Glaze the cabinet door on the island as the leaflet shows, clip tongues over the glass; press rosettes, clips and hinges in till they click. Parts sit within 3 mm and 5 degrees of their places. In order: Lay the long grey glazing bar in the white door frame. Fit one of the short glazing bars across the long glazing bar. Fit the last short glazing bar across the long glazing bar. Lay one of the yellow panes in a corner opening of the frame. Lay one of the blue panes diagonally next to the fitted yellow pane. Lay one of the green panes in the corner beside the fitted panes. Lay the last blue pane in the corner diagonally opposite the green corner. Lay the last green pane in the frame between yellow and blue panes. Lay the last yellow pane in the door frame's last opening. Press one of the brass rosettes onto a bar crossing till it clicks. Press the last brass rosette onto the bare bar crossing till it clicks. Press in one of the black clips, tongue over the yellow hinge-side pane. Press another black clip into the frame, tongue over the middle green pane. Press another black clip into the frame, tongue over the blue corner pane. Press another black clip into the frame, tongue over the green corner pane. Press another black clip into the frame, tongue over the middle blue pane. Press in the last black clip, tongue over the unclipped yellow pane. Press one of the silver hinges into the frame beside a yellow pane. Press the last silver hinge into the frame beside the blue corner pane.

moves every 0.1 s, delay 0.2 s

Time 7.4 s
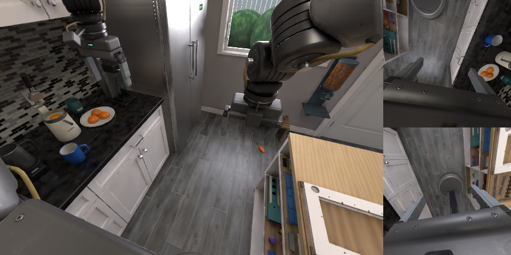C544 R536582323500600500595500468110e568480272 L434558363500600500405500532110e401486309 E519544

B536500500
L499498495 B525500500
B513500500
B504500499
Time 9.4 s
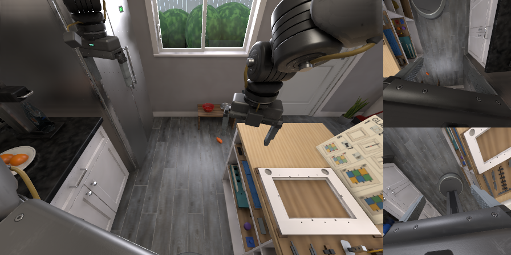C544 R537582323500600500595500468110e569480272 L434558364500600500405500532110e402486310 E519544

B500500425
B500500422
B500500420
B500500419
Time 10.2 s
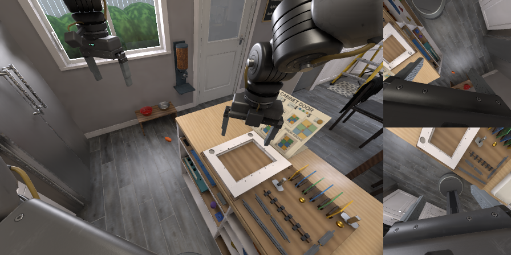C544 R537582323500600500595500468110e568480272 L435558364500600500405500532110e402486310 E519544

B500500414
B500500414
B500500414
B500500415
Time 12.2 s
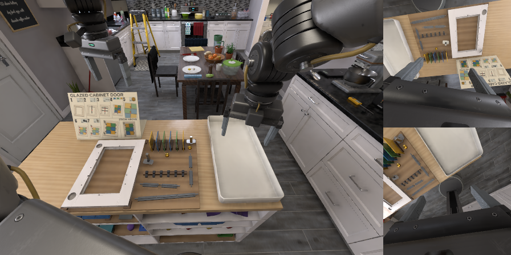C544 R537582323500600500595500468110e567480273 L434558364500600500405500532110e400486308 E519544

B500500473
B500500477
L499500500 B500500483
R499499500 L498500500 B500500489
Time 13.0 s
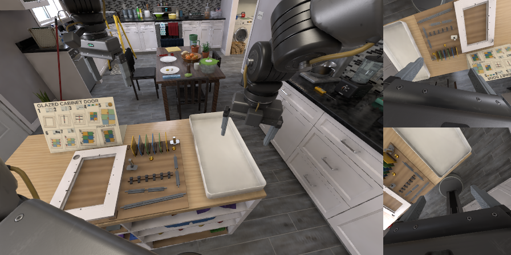C544 R537582323500600500595500468110e568480272 L434558364500600500405500532110e401486310 E519544

hold
hold
L501500500
hold
hold
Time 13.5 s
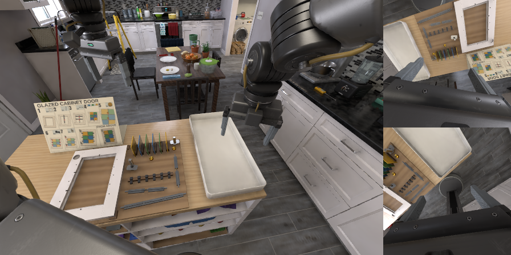C544 R537582323500600500595500468110e568480272 L434558364500600500405500532110e401486310 E519544

E502500
E519504
E548510
E579517
E597520
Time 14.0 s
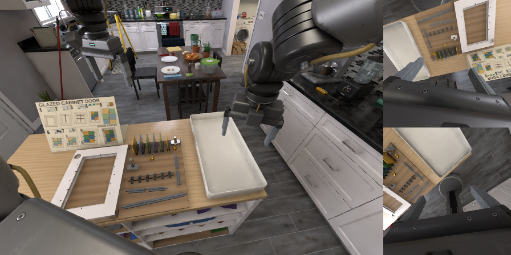C545 R540582322500600500593500465110e570480270 L439558366500600500407500536110e404485313 E521544

E594520
E569514
hold
hold
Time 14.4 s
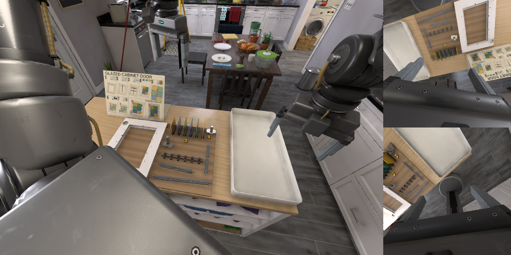C550 R574580298500600500571500430110e580478238 L500556379500600500429500571110e446484345 E545549

hold
hold
hold
hold
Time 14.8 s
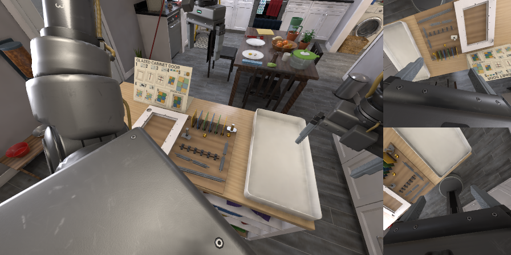C550 R578580293500600500567500426110e580478234 L508556379500600500433500575110e453484348 E548550

hold
L499500500
L496502501
L489505502499499501500
L482509504498497501500
L475513505497496501500
L468517505496496501500e478508504
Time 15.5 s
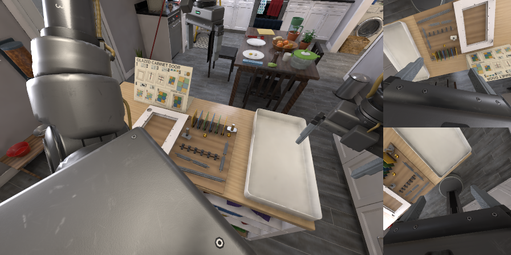C550 R578580293500600500567500426110e580478234 L505557380499600499433500574110e450485349 E548550

L461523504495496502500e474510504
L457527501494495502500e470515506
L455532499493496501500e467520508
L455537496492496500500e464523507
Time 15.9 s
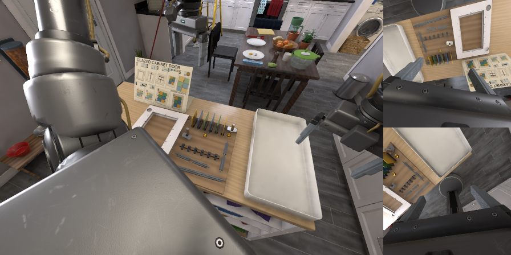C550 R578580293500600500567500426110e580478234 L489567381497600491427504569110e439490352 E548550

L457542493490497498500e463528507
L459548487489498497500e462533507
L462553480488499496500e461539507
L467557473488501495500e462544506
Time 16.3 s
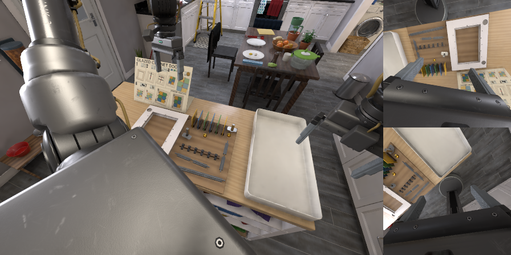C550 R578580293500600500567500426110e580478234 L472582379500598479425514564110e423502355 E548550

L479559473490502492500e464549504
L493558479493502487500e467554502
L499556483497500488500
L499553479498499493500e476551498
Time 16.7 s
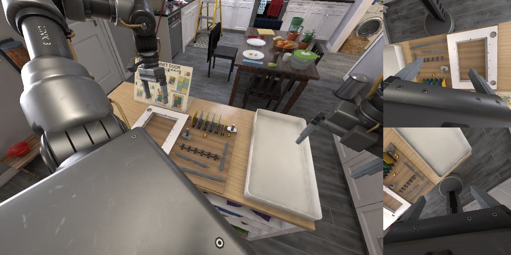C550 R578580293500600500567500426110e581478234 L461607369510593464428532562110e407523357 E548550

L502551472497500496500e483551499
L509549467497501497500e492552500
L518548463497504498500
L525543462498507498500
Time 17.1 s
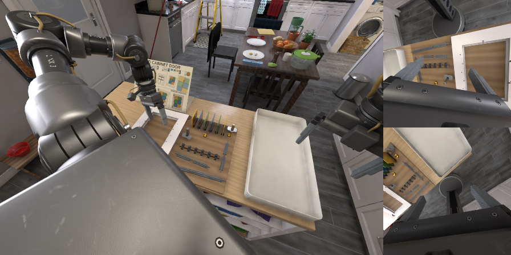C550 R578580293500600500567500426110e581478234 L461630359520589459432542560110e400545356 E548550

L529540459498509497500e516545509
L534535458499511496500e524540511
L538530458501514496500e533539514
L537525459502516497500e538535515
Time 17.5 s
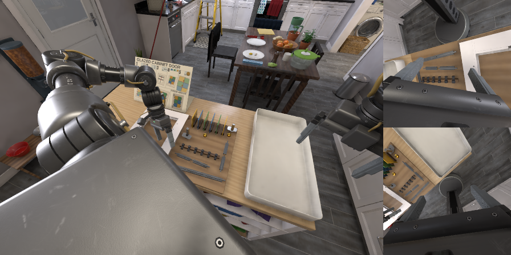C550 R578579293500600500567500426110e580478234 L471647343519587455440547565110e406565360 E548550

L534518464504516497500e542527515
L532513467505517497500e546521515
L528510472507518497500e548513515
L524507477508519497500e549506515
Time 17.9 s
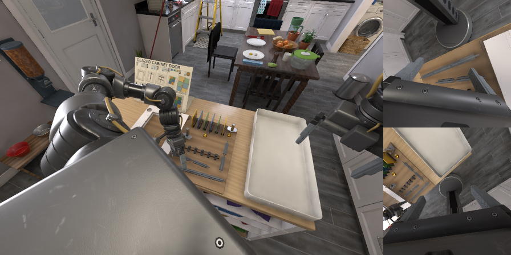C550 R578580293500600500567500426110e580478234 L487658326512588454460547579110e424578366 E548550

L520505482509518497500e549500513
L516503488510517497500e548494511
L513501494511517498500e547490510
L509499498511516498500e544487507
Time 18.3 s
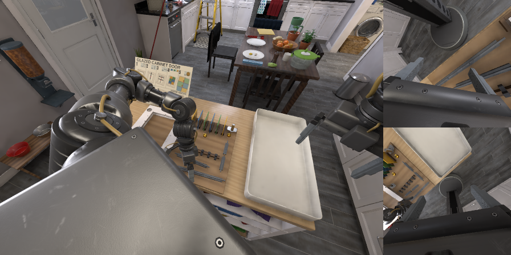C550 R578580293500600500567500426110e580478234 L497661317505593463485537592110e445579372 E548550

L507498502511515498500e541482506
L505498506511514499500e539481504
L504497510511513499500e535483501
L503496511510511499500e530482500
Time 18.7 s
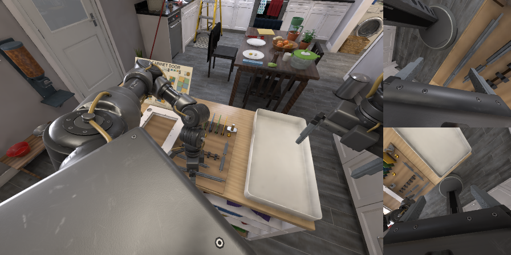C550 R578580293500600500567500426110e580478234 L500661317501598478508522597110e463572375 E548550

L502495511509509499500e525482500
L501495511508508500500e522483500
L501496510507507500500e519486499
L501497508506505500500e516489499
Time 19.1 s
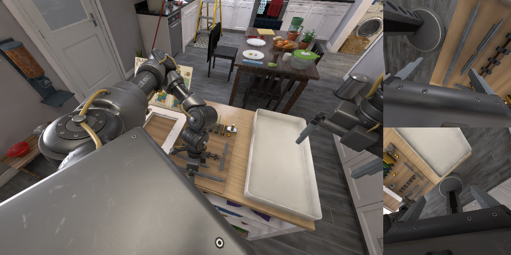C550 R578580293500600500567500426110e580478234 L502659322500600492523508597110e473565375 E548550

L501497506504503500500e511491499
L500498504502502500500e505493500
L499499502501501500500e501498500
hold
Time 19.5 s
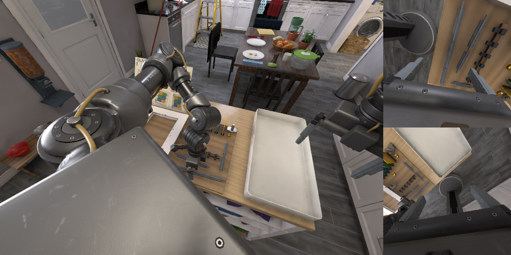C550 R578580293500600500567500426110e580478234 L502658325500600499530501595110e478561374 E548550

hold
hold
L501507499500500500460
L501514499500500500460
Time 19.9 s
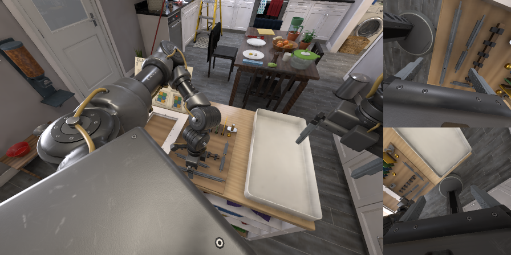C550 R578580293500600500567500426110e580478234 L502658326500600500530500595110e478561374 E548550

L500521500500500500460
L500525500500500500460
L500524499500500500460
L500518499500500500460
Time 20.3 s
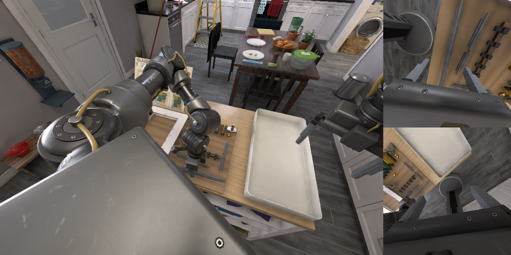C550 R578580293500600500567500426110e580478234 L502666325500600500530500595062e477568374 E548550

L500511500500500500468
L500507500
L500504499
hold
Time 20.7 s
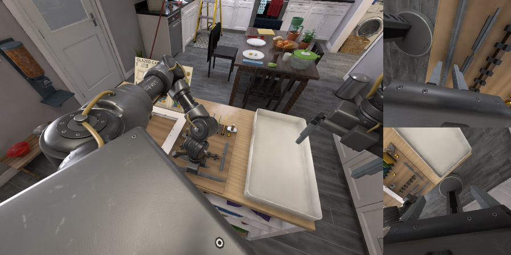C550 R578580293500600500567500426110e580478234 L502671325500600500530500595015e476573373 E548550

L500501500
hold
L500500500
hold
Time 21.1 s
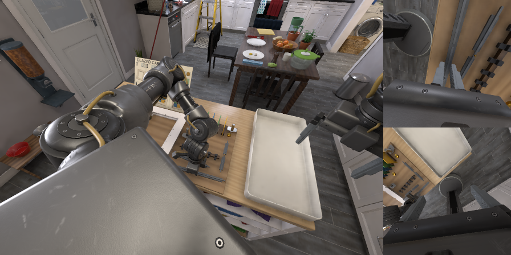C550 R578580293500600500567500426110e580478234 L502672325500600500531500595015e476573373 E548550

hold
L501507502
L502513503
L501514502
L500511501
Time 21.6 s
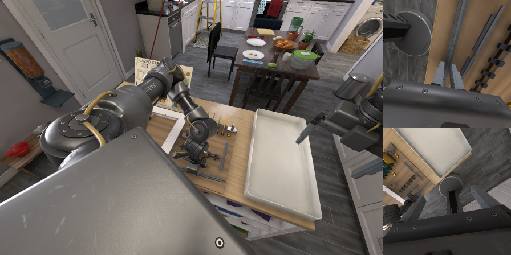C550 R578580293500600500567500426110e580478234 L503676326499600500530500595015e476575372 E548550

L500506500500499499500
hold
hold
L500500500500500500485
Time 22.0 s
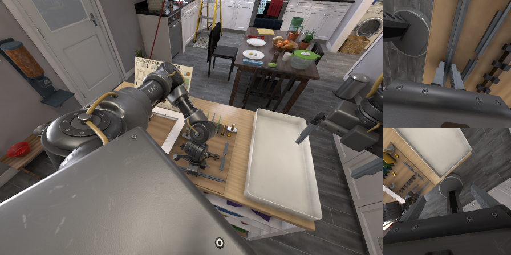C550 R578580293500600500567500426110e580478234 L503678326500600500530500596015e475577372 E548550

Le504497500
hold
hold
hold
